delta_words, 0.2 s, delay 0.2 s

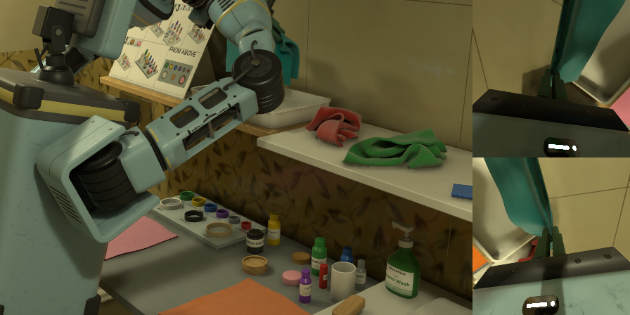R 100 223 1625, 61 61 50, 47 -79 39, 7. L -7 225 1759, 61 62 49, -48 78 -39, 5. Base. Camera 832, 0 31 95, 100 0 0

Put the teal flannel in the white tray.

R left 4 up 2 near 1 tipaway 0 close 1 L left 4 up 2 near 1 tipaway 0 close 5 B498501500
